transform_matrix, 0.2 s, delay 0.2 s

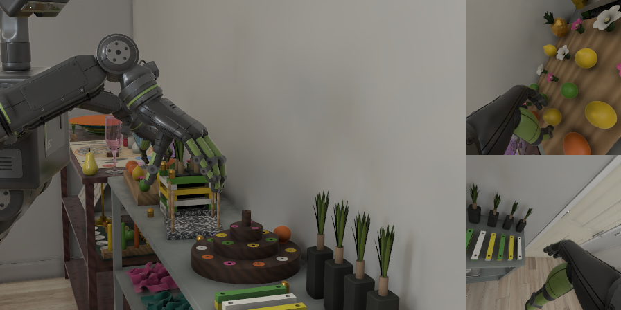R 431 -452 319, 0 0 -100, 98 -22 0, 96, tips 15 -12 123, 21 106 124, 4 106 125, -13 107 122, -28 104 102. L 215 816 86, -5 36 -93, -100 -4 4, 41, tips 15 -20 124, 23 -76 125, 6 -76 124, -10 -40 65, -21 -39 59. Base. Camera 532 -1556 580, -2 98 -19, 100 2 1
right matrix: 0.219 0.976 0.001 0.431 0.976 -0.219 0.002 -0.452 0.002 0.000 -1.000 0.319; gripper: 0.096; thumb: 0.015 -0.012 0.123; index: 0.021 0.106 0.124; middle: 0.004 0.106 0.125; ring: -0.013 0.107 0.122; little: -0.028 0.104 0.102
left matrix: 0.022 -0.999 -0.050 0.215 -0.932 -0.038 0.360 0.816 -0.362 0.039 -0.932 0.086; gripper: 0.041; thumb: 0.015 -0.020 0.124; index: 0.023 -0.076 0.125; middle: 0.006 -0.076 0.124; ring: -0.010 -0.040 0.065; little: -0.021 -0.039 0.059
base: 0.000 0.000 0.000

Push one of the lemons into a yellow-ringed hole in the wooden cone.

right matrix: 0.219 0.976 0.000 0.431 0.976 -0.219 0.003 -0.452 0.003 0.000 -1.000 0.319
left matrix: 0.022 -0.999 -0.050 0.215 -0.932 -0.039 0.361 0.816 -0.363 0.039 -0.931 0.072; gripper: 0.045; thumb: 0.015 -0.016 0.124; index: 0.023 -0.077 0.125; middle: 0.007 -0.077 0.125; ring: -0.010 -0.040 0.067; little: -0.021 -0.039 0.060
